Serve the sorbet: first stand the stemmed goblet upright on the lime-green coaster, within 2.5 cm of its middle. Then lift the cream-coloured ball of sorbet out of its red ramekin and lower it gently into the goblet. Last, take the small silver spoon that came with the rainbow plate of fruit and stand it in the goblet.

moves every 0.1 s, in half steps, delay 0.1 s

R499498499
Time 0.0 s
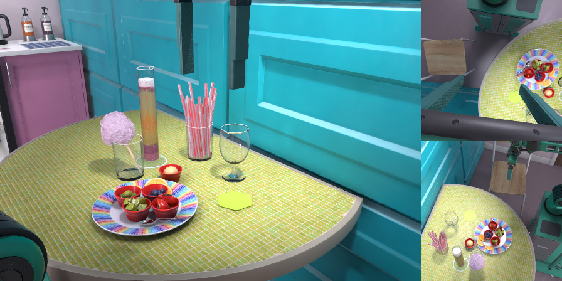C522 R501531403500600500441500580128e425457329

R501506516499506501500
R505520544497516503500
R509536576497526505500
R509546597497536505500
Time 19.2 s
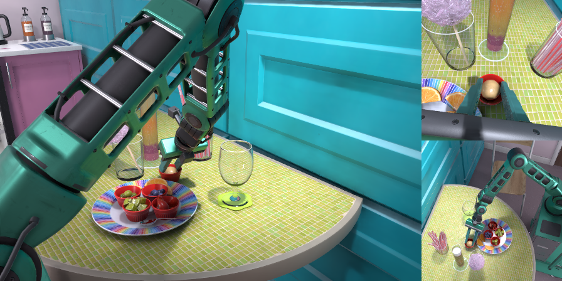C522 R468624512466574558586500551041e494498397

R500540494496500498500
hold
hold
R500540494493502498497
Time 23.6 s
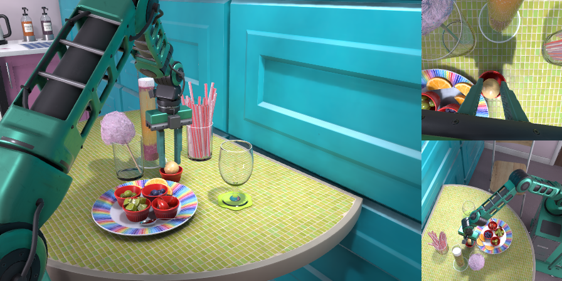C522 R469620510497600503586501551039e461497419

R499494499
R499476499507500502500
R500454500514500504500
R504432496517500507500
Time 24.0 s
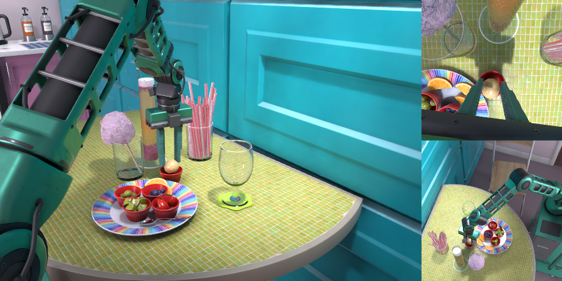C522 R469616510496600508586500551039e462494415

R507420493514500509500
R515406487509492508500
R522402483504486504500
R524402481501482501500
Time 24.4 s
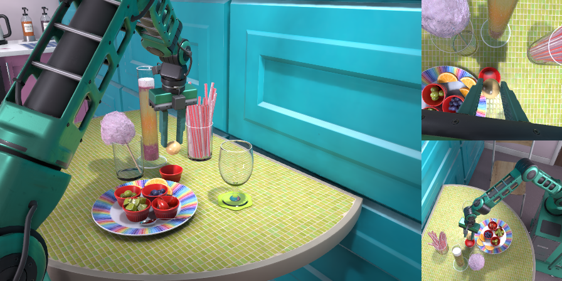C522 R472598508491598515584500555039e465485403

R529402479500480500500
R537412472500480500500
R553424463500480500500
R568448453500480500500
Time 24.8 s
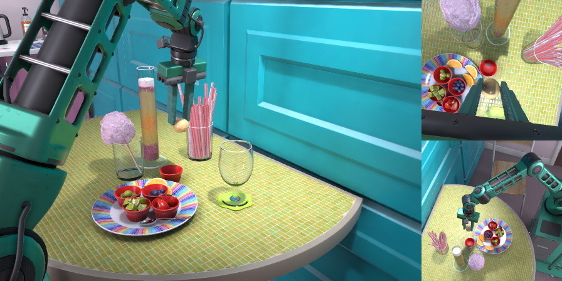C522 R480580503489598514575499566039e465479395

R578472446499480501500
R581492444499482501500
R584496441500482500500
R581498444499482499500
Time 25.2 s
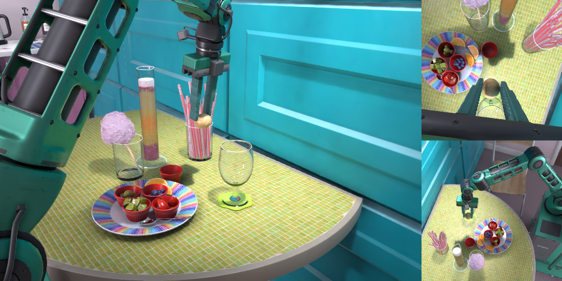C522 R497577491487598512565500576039e470477388

R582498442499482499500
R577500448500482500500
R569502451500484500500
R549516464500490500500
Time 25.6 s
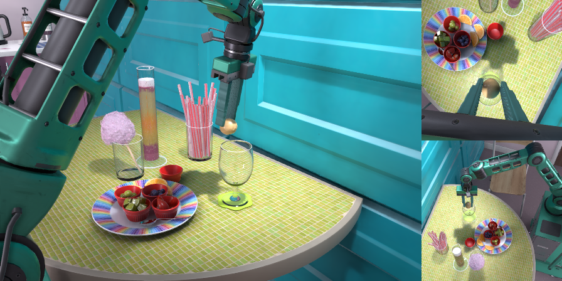C522 R514577480485598510555500584039e475477384

R525524480
R512518489
hold
hold
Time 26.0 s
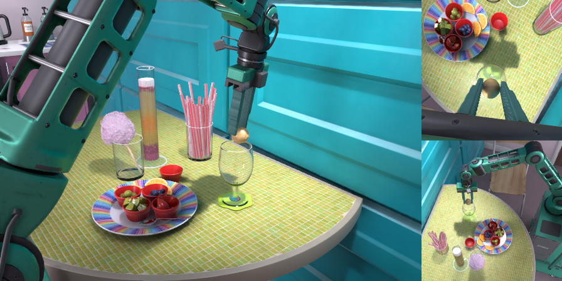C522 R517581478485598509553500584039e477478384

hold
hold
R496510501
R493524504500498500500
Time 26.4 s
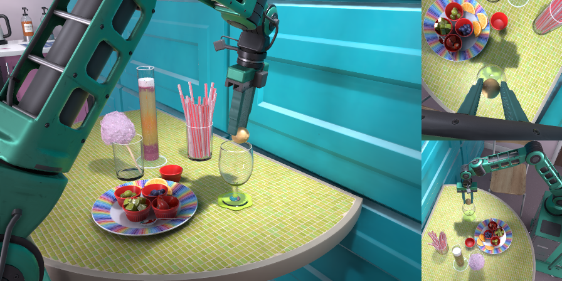C522 R517582478485598509553500584039e477478384

R493536504
R494538503
R496540498e519530534
R497540497
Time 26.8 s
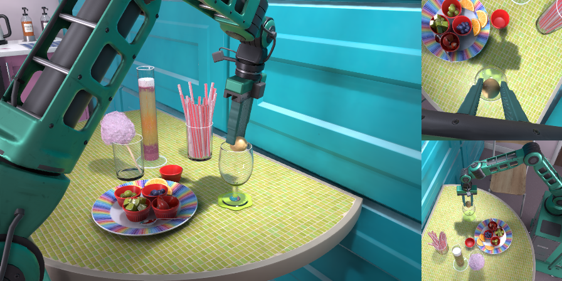C522 R516590479485598509553500585039e478480387

R499540499
R497540500
R496532501
R494524500
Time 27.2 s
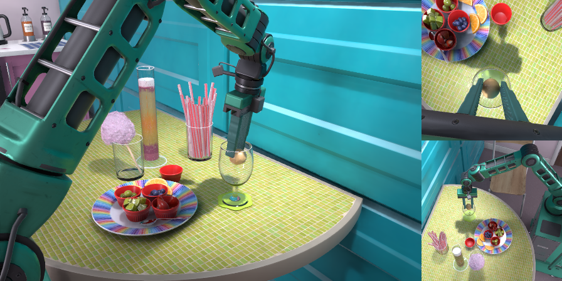C522 R516599479485598509553500585039e479482389

R496516498
R497512500
hold
R499500499
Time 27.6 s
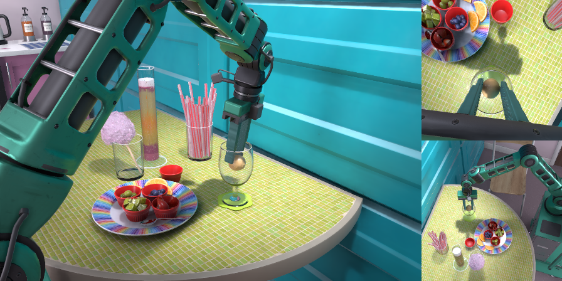C522 R516602479485598509553500585039e480483390

hold
hold
R499498499500500500510
R497498500500500500503
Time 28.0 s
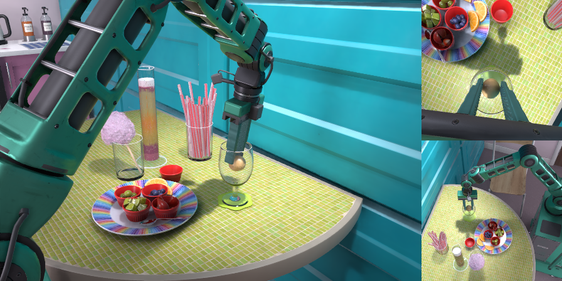C522 R516602479485598509553500585039e480483390

hold
hold
hold
hold
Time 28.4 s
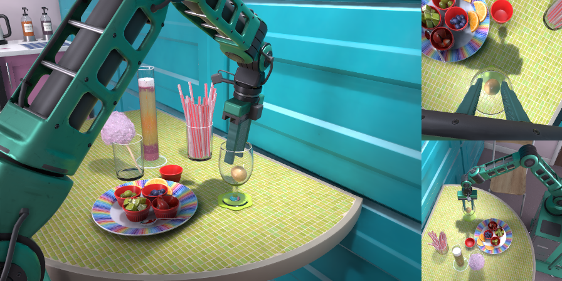C522 R516602479485598509553500585042e480483390

hold
hold
hold
R500478494
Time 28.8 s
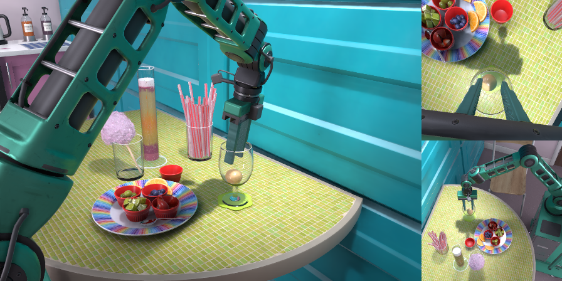C522 R516602479485598509553500585042e480483390

R506454492
R509426489
R505414485
R474426462496488496500
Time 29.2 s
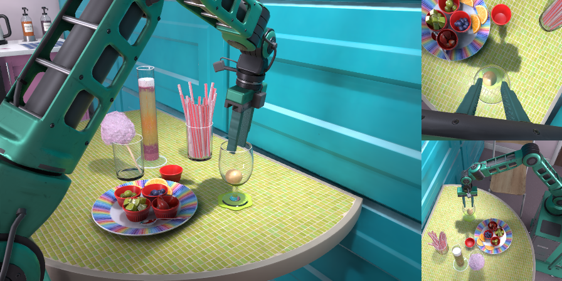C522 R517589477485598509553500585042e478480386

R438448434492472491500
R407474420489462488500
R401492414489458488500
R405516418491456487500
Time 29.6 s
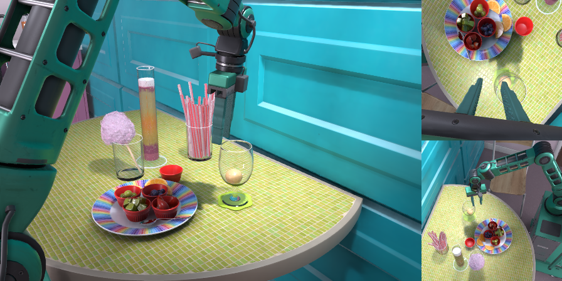C522 R502583463491600501532502595042e461469377

R412540423491454484500
R436576444491456484500
R457606461492458485500
R476612473495468488500
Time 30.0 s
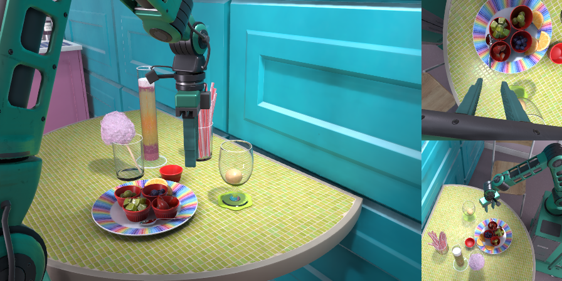C522 R488598451503600495501505600042e450466376

R480602480498478491500
R488580489499490496500
R493560495
R497528497
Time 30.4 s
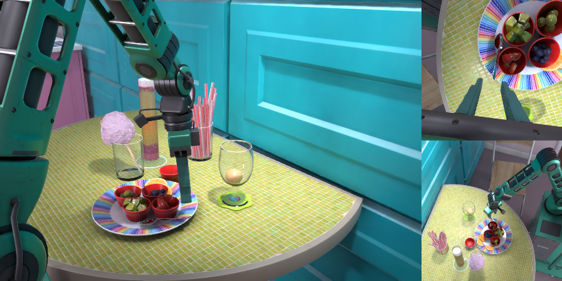C522 R486616448508600494491507599042e452470385

hold
R497498500
hold
hold
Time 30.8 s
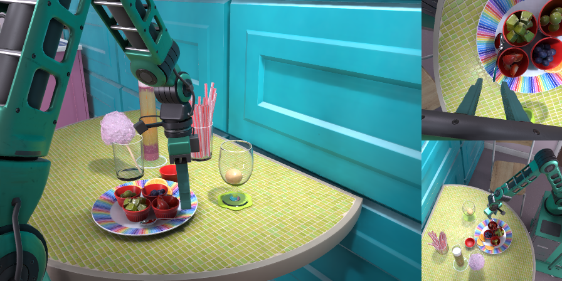C522 R485617448507600494491507599042e453470385

hold
R501512501500500500474
R503526503
R503536503
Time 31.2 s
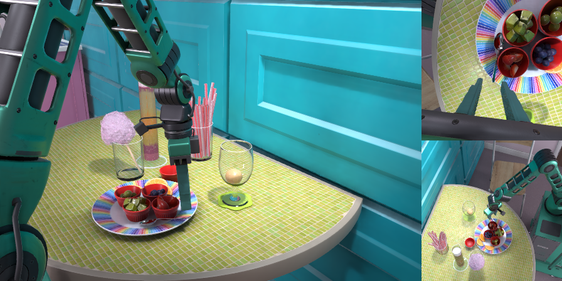C522 R486620449507600494491507599042e454471388

R500536500
R499532499
R499522499
R497512500
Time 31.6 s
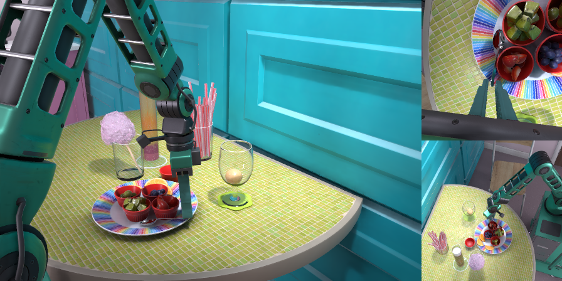C522 R486627449507600494491507599016e456474392

hold
hold
hold
R499498499
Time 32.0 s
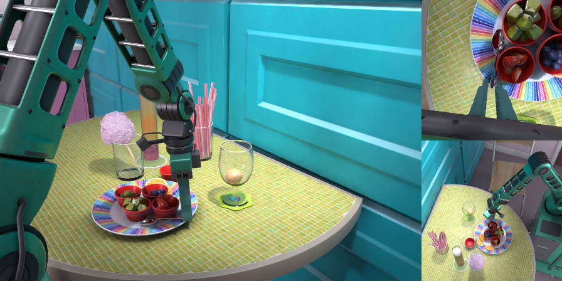C522 R486627449507600494491507599016e456475392

R499502499
R499504499
R499506499
R499506499
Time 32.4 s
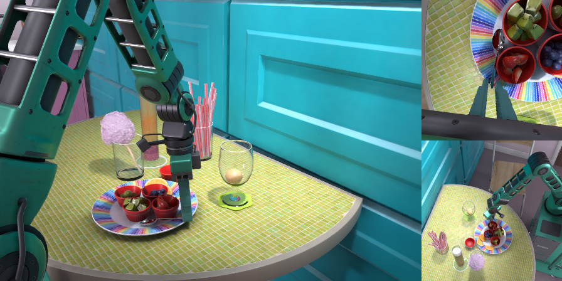C522 R486628449507600494491507599016e457475393

R499498499
hold
hold
hold
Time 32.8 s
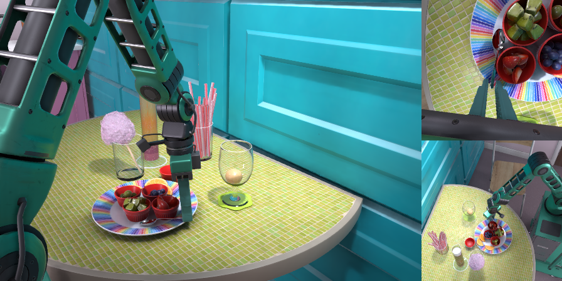C522 R486628449507600494491507599016e457475393

hold
hold
R497498500501500499495
hold
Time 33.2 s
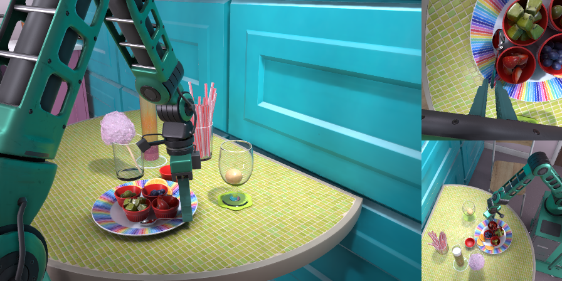C522 R486628449508600494491507599016e456475393

hold
R499498499500500500497
hold
R499498499500500500497
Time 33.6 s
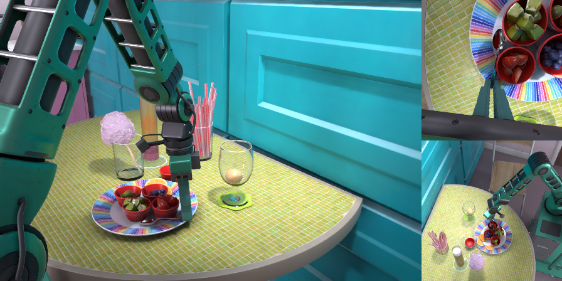C522 R486628449508600494491506599008e456475393

hold
hold
hold
hold
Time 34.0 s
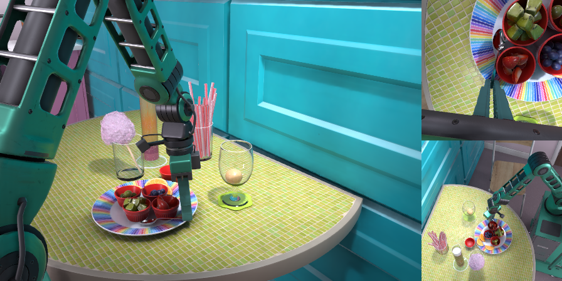C522 R486628449508600494491506599008e456475393

R500484492499502501500
R502466485
R502440485
R499422487
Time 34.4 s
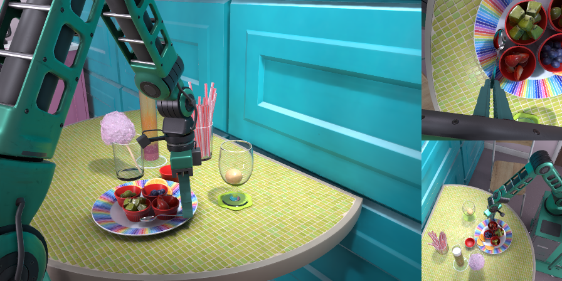C522 R487622447507600494492507599007e455472388

R502398493499500499500
R504386499500498494500
R514376509506484473500
R523374517510472451500
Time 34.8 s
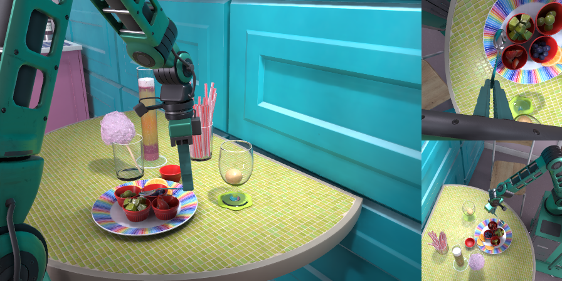C522 R489600447515599496488506599007e446464374

R527368524515466436500
R533370527518466436500
R532368530522466437500
R538370536526466436500
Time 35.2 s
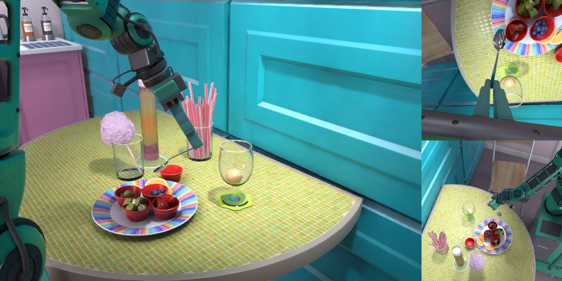C522 R495573452553583516467503594007e433459359

R554398557530466438500
R573430582534466440500
R581462594536468444500
R578476594537468448500
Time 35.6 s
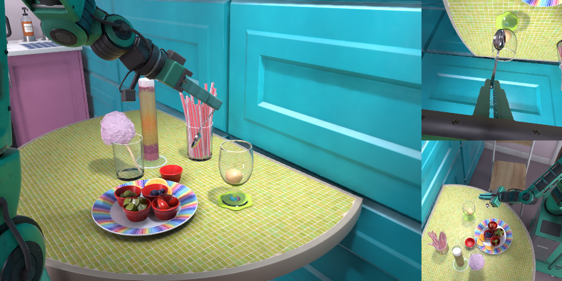C522 R509557467574548546447501585007e433459360

R570486587537470454500
R564492577536474459500
R541512552525482474500
R523532525
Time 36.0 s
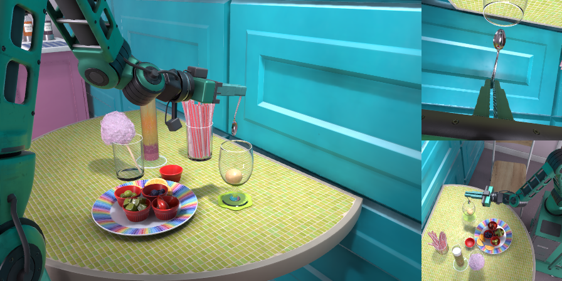C522 R522556482573516566433500574007e441466381

R505528509
R500514503
hold
hold
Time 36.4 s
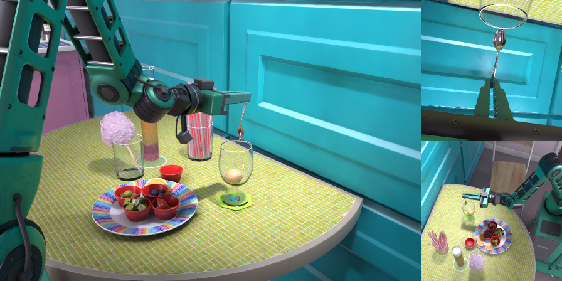C522 R523560484573514567432499573007e443469386

R497518500
R499540501500500497500
R499554501
R499554499
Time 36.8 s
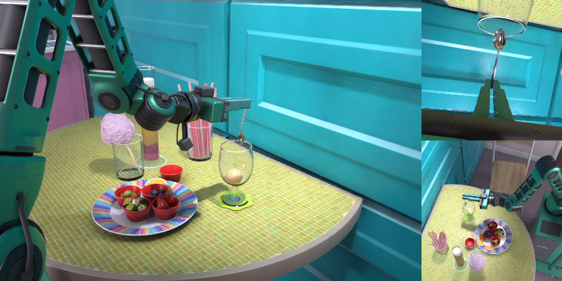C522 R524566484573513567432500573007e444473394

R499554499
R499552501
R497542500
R499532499
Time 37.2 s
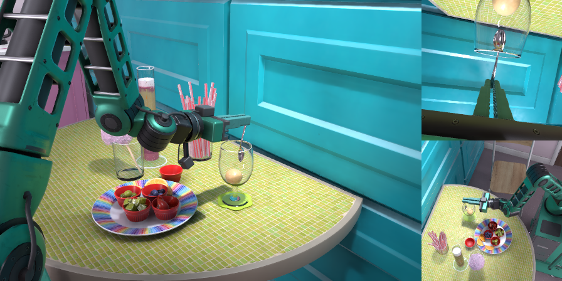C522 R524577484573513567432500573007e445481406

R497516497
hold
hold
hold
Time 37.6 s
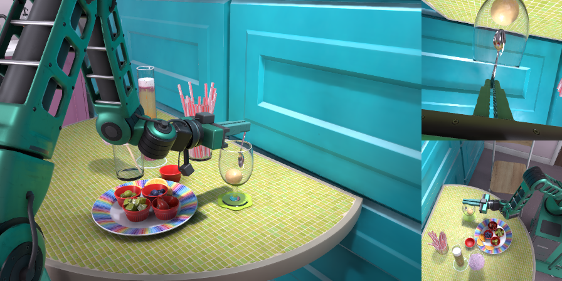C522 R524579484573513567432500573007e445483408

R497502497
R497506497499500501500
R496510498
R496508498
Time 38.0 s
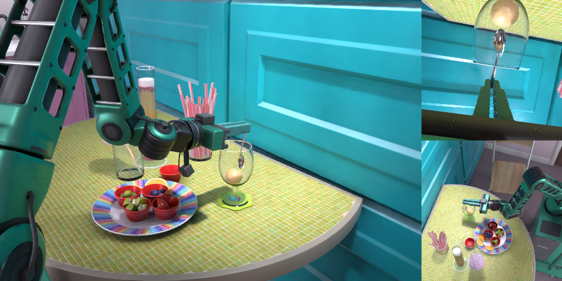C522 R524580484573514567432500573007e446483408

R497512500
R497510497
R497510497
R497508497
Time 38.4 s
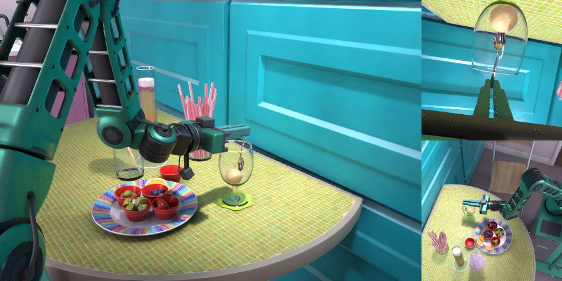C522 R524583484573514567432500573007e446485411

R496510498
R496510498
R496510498
R497510497
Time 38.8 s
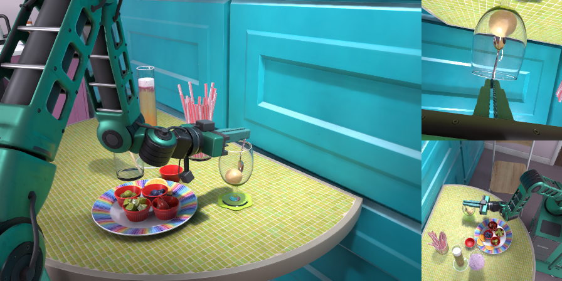C522 R524585484573514567432500573007e446487413

R496510498
R497510497
R497508497
R497504497
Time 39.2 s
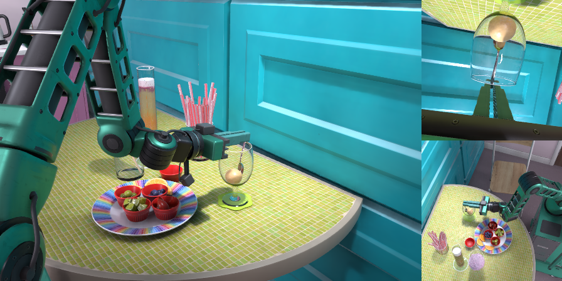C522 R524587484573514567432500573007e446489415

hold
hold
R496498498500500500519
hold
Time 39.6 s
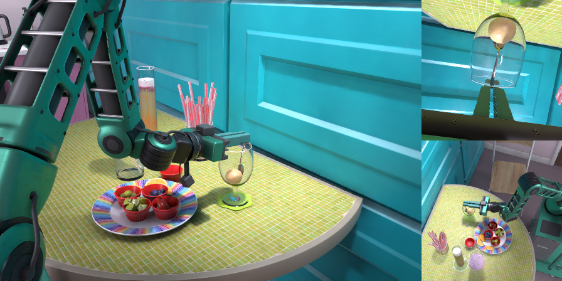C522 R524587484573514567432500573007e446489415

hold
R497500497
hold
hold
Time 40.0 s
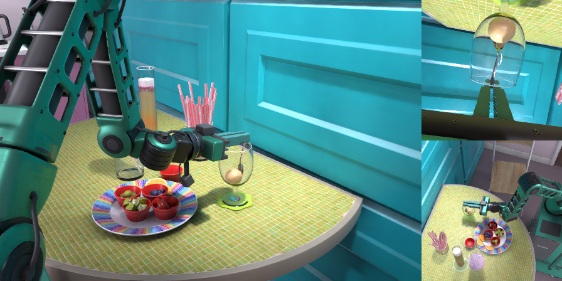C522 R524587484573514567432500573007e446489415

hold
hold
hold
hold
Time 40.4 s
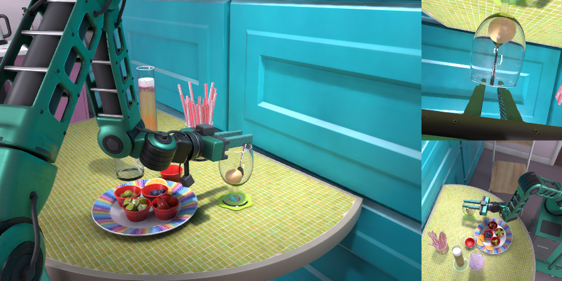C522 R524587484573514567432500573026e446489415

hold
hold
hold
hold
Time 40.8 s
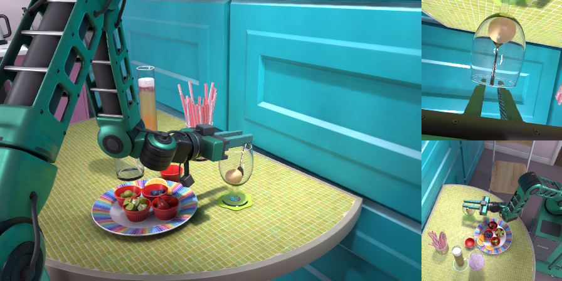C522 R524587484573514567432500573026e446489415

hold
R496500496
hold
hold
